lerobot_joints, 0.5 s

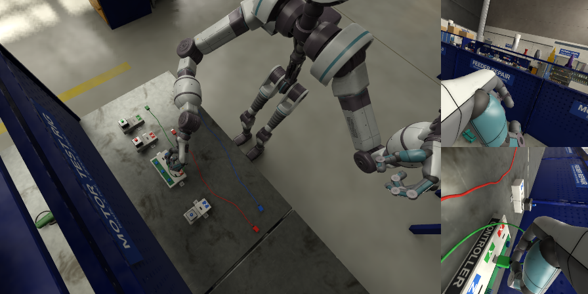R joints 63 30 -66 95 14 -41 -23, 828 -3 943, 82 -22 -54, 23 97 -4, 0, tips 24 46 134, 28 63 136, 8 57 78. L joints 18 53 64 132 71 -93 63, 422 563 1436, 70 -43 -58, -66 -70 -27, 17, tips 24 -32 133, 26 -85 135, 9 -55 93. Torso joints 537. Base. Camera 887 359 1969, -30 -25 -92, -77 64 8
{"right_j1.pos": 63.1, "right_j2.pos": 30.1, "right_j3.pos": -66.3, "right_j4.pos": 95.4, "right_j5.pos": 14.3, "right_j6.pos": -41.4, "right_j7.pos": -23.2, "right_grip.pos": 0, "right_thumb_x.pos": 23.5, "right_thumb_y.pos": 45.6, "right_thumb_z.pos": 134.5, "right_index_x.pos": 28.4, "right_index_y.pos": 63.4, "right_index_z.pos": 136.2, "right_middle_x.pos": 8.5, "right_middle_y.pos": 56.6, "right_middle_z.pos": 77.9, "left_j1.pos": 18.5, "left_j2.pos": 53.0, "left_j3.pos": 64.3, "left_j4.pos": 132.1, "left_j5.pos": 70.5, "left_j6.pos": -93.4, "left_j7.pos": 62.5, "left_grip.pos": 15, "left_thumb_x.pos": 23.8, "left_thumb_y.pos": -32.0, "left_thumb_z.pos": 133.1, "left_index_x.pos": 25.5, "left_index_y.pos": -84.9, "left_index_z.pos": 135.1, "left_middle_x.pos": 8.6, "left_middle_y.pos": -54.6, "left_middle_z.pos": 93.3, "t1.pos": 537.1, "forward.pos": 0.0, "left.pos": 0.0, "turn_left.pos": 0.0}

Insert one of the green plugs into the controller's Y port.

{"right_j1.pos": 61.2, "right_j2.pos": 30.0, "right_j3.pos": -64.6, "right_j4.pos": 94.5, "right_j5.pos": 13.4, "right_j6.pos": -37.8, "right_j7.pos": -21.3, "right_grip.pos": 0, "right_thumb_x.pos": 26.3, "right_thumb_y.pos": 61.6, "right_thumb_z.pos": 126.2, "right_index_x.pos": 30.9, "right_index_y.pos": 48.4, "right_index_z.pos": 125.9, "right_middle_x.pos": 8.5, "right_middle_y.pos": 56.6, "right_middle_z.pos": 78.0, "left_j1.pos": 18.5, "left_j2.pos": 53.1, "left_j3.pos": 64.3, "left_j4.pos": 132.1, "left_j5.pos": 70.5, "left_j6.pos": -93.4, "left_j7.pos": 62.5, "left_grip.pos": 15, "left_thumb_x.pos": 24.5, "left_thumb_y.pos": -31.4, "left_thumb_z.pos": 133.7, "left_index_x.pos": 25.1, "left_index_y.pos": -84.4, "left_index_z.pos": 135.0, "left_middle_x.pos": 8.6, "left_middle_y.pos": -54.1, "left_middle_z.pos": 93.1, "t1.pos": 537.0, "forward.pos": 0.1, "left.pos": 0.0, "turn_left.pos": 0.0}
